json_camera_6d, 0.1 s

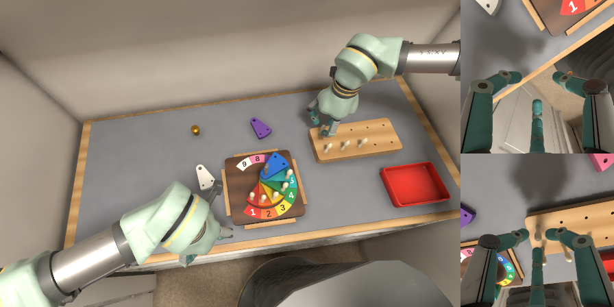R 268 -82 679, 5 43 90, 83 48 -28, 30, tips 0 -23 146, 20 12 146, -20 12 146. L -61 186 536, 6 43 90, 100 -4 -4, 55, tips 0 35 147, 30 -18 146, -31 -18 146. Base. Camera 683, -5 -43 -90
{"right": {"position": [0.268, -0.082, 0.679], "rotation": [0.553, -0.763, 0.334, 0.831, 0.480, -0.280], "gripper": 0.030, "thumb": [0.000, -0.023, 0.146], "index": [0.020, 0.012, 0.146], "middle": [-0.020, 0.012, 0.146]}, "left": {"position": [-0.061, 0.186, 0.536], "rotation": [-0.021, -0.903, 0.430, 0.998, -0.044, -0.043], "gripper": 0.055, "thumb": [0.000, 0.035, 0.147], "index": [0.030, -0.018, 0.146], "middle": [-0.031, -0.018, 0.146]}, "base": [0.000, 0.000, 0.000]}

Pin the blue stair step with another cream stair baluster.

{"right": {"position": [0.269, -0.077, 0.690], "rotation": [0.553, -0.764, 0.333, 0.832, 0.480, -0.279], "gripper": 0.021, "thumb": [0.000, -0.021, 0.145], "index": [0.016, 0.009, 0.145], "middle": [-0.016, 0.010, 0.145]}, "left": {"position": [-0.061, 0.186, 0.536], "rotation": [-0.021, -0.903, 0.429, 0.998, -0.045, -0.044], "gripper": 0.055, "thumb": [0.000, 0.035, 0.147], "index": [0.030, -0.018, 0.146], "middle": [-0.030, -0.018, 0.146]}, "base": [0.000, 0.000, 0.000]}
